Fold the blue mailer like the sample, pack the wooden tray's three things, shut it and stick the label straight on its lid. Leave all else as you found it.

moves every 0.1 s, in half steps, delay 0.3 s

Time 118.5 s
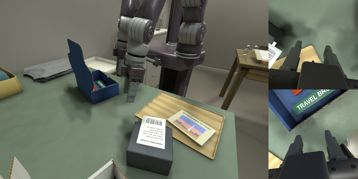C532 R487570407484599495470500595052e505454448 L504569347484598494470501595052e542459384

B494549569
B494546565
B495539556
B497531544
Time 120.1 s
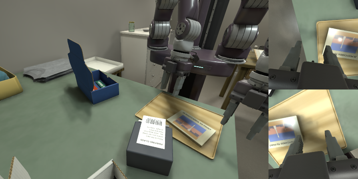C532 R541570363486599490438500579052e545454406 L578570313486598489438500579052e603459361

R544516520501532494500 L481516503500532496505
R551520523501536494500 L477518503499536497500
R551520523501536494500 L475518502501536498505
R551520523501536494500 L477520503502536496500
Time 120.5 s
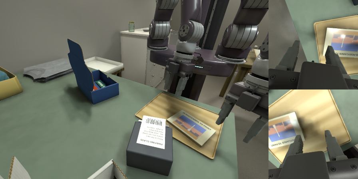C532 R548572365488599492452501588052e548456406 L575572313487599492452501588066e601462359

R552520521501536494500 L478520501502536496505
R554520522502536495500 L476518500499536497500
R551520523502534496500 L475518502499536497504
R550520525502536496500 L477520503501536498500
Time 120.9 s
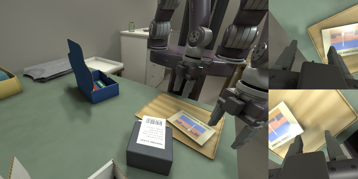C532 R557576369489599495474502597052e553458405 L571576313488599496474501597076e598465356

R550520525502536496500 L477518503501536498504
R551520523503536499500 L477518503500536500500
R547518521503534499500 L478518501500534500500
R537514516501526498500 L484514502500526500500
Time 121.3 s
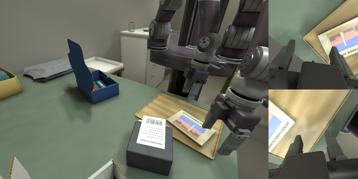C532 R568581373490599499501501600052e561461404 L566581313489599500501500600084e594470353

R525508513500518500500 L488506501500516500500
R512504508 L492502503500508500500
hold
L499498502
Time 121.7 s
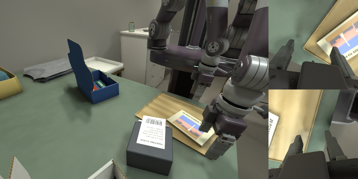C532 R577585377490599502523500597052e567465403 L562585313490599503523500597084e591474351

hold
L501498503500498500495
R491498500498494499500 L504498502500494500500
R480498495499488497500 L508498501500486500495
R468498488499478497500 L514498504497478501500
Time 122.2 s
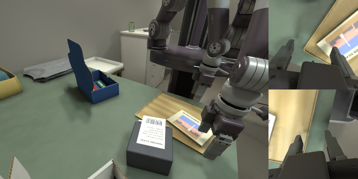C532 R578585377489599503525500597052e569465403 L562585313490599503525500597084e590475351

R455498484498468499500 L518496504497470501496
R450498484497464501500 L523496504499464502500
R449498482497464503500 L523498504499464502495
R449498482497466503500 L523498504499464502500
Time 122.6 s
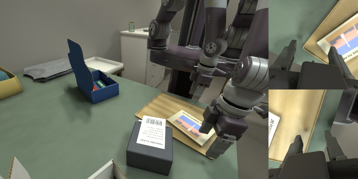C532 R574585376491600501516500599052e566465402 L563585313489599501516500599074e591474351

R448498483498464504500 L523498504499464502495
R449498482498464504500 L523498502499464502500
R447498481498464505500 L523498504499464502495
R447498481498464505500 L523498504498464504500
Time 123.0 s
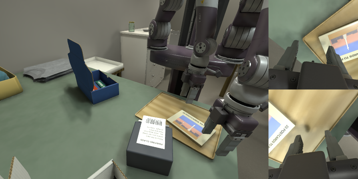C532 R562585371490599497486502599052e558464400 L569585313488599497486501599060e595471352

R449496482498464505500 L524498504498464504497
R450496484499466508500 L523498502498464504500
R451498482499466508500 L521496503501466503500
R462498487499474506500 L516498503501474503500
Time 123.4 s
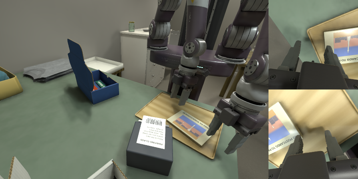C532 R553585367489599493463502593052e553464399 L573585313487599494463501593055e597470353

R474498490500482504500 L513498501499482502500
R486496496
R496498500499498502500 L501498503500498500500
hold
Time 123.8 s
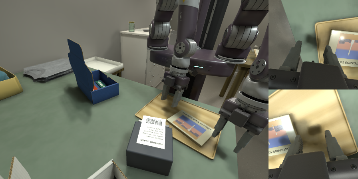C532 R543585364487599490442501581052e547464397 L578584313486599490442500581052e600468353

hold
R501514503 L500516504
R502532501498498499500 L501532507498500499500
R502538501 L499538506
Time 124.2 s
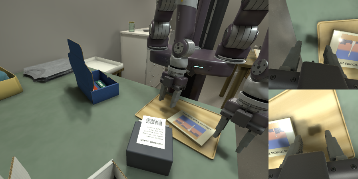C532 R541585363487599490439500579052e546464397 L578585313486599490439500579052e600468353

R500532500 L498532504
R499520502 L499520502
R501508503 L500508504
R506500496 L497500507
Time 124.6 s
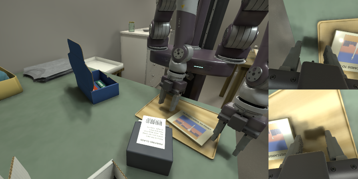C532 R542590363487599489438500579052e547468395 L578590314487599489439500579052e599472351

R512498488 L493498510
R513498486 L491498511
R509500489 L491498511
R504498495 L494498508
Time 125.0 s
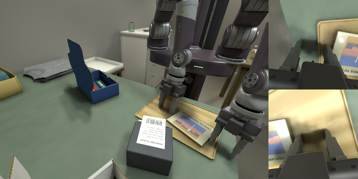C532 R542593363487599489438501579052e547471393 L578593314487599489439500579052e598474350

R504498495 L496498509
R504492495498500499500 L496492509
R504480495 L498480510
R504458495 L499460508
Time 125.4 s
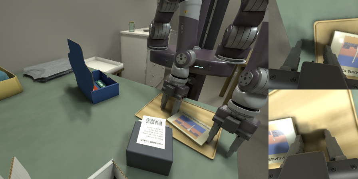C532 R544593361486599490438500579051e548471392 L577593315487598488438501579051e597474351

R503446497 L498448510
R503460497 L496462509
hold
hold
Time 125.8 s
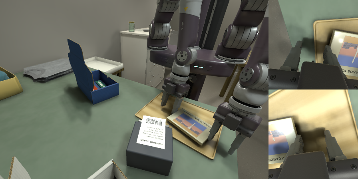C532 R544589361486599490439499579051e548468394 L577589315487598488438502579051e598471353

L498498505
hold
hold
hold
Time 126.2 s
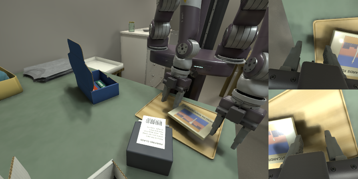C532 R544585361486599490439499579051e548465396 L577585316487598488438502579051e599467355

hold
hold
B500499500
B499497500
B498495500
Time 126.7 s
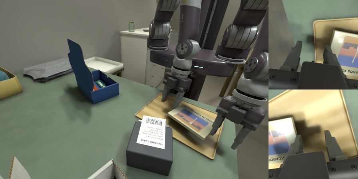C532 R544585361486599490439499579051e548465396 L577585316487598488438501579051e599467355

L496498509 B498494500
B498493500
B497492500
B496491500
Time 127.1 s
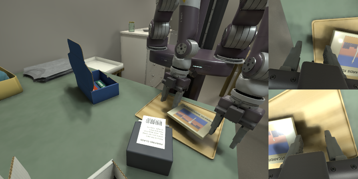C532 R543585362486599490439499579051e547465397 L576585317487598488438501579051e598467356

B496491500
B497491500
B497490500
B497490500
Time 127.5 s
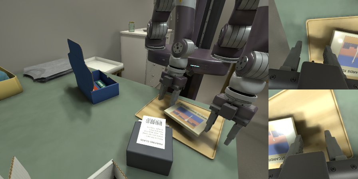C532 R540585365486599490439499579051e545465400 L574585320487598488438501579051e596467359

R502496495 B497491500
B497492500
B497493500
B497494500
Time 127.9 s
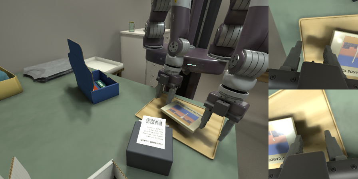C532 R537585368486599490439499579051e542465403 L571585323487598488438501579051e593467362

B498495500
B499496500
hold
B498496500
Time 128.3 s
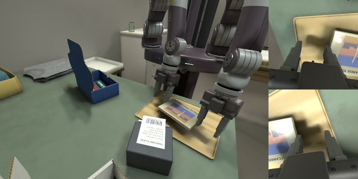C532 R535585371486599490439499579051e540465406 L569585326487598488438502579051e590467365

B495485500
B489470500
B485457500
B482452500
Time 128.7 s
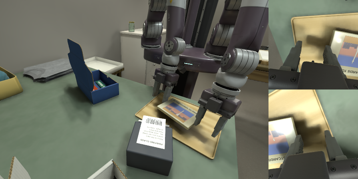C532 R535585372486599491439499579051e539465407 L568585326487598488438501579051e590467366

B483454500
B486462500
B492477500
hold
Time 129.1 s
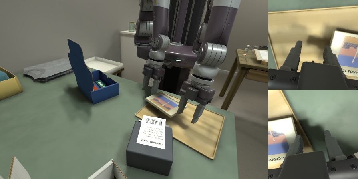C532 R521585387486599490439499579051e528465420 L555584342487598488438502579051e579467379

hold
hold
hold
hold
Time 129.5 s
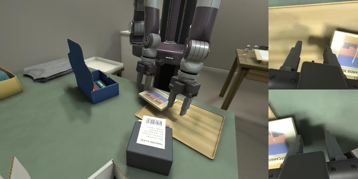C532 R516585393486599490439499579051e521465429 L550585348487598488438502579051e571467388

hold
hold
hold
hold
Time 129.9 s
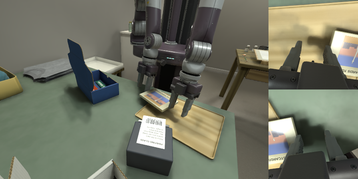C532 R517585393486599490439499579051e521465429 L550584348487598488438502579051e572467387

hold
hold
R501482498 L494484513
R495464502496498498500 L490466517502498501500
R487444510 L482446525
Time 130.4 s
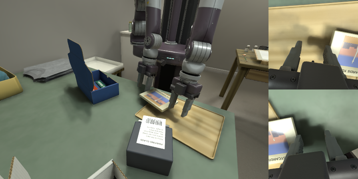C532 R517585393486599490439499579051e521465429 L550585348487598488438501579051e572467388

R477434516496496498500 L475436532502498501500
R458444521 L457446538
R441462524 L436466539504498502500
R427482526 L420484541
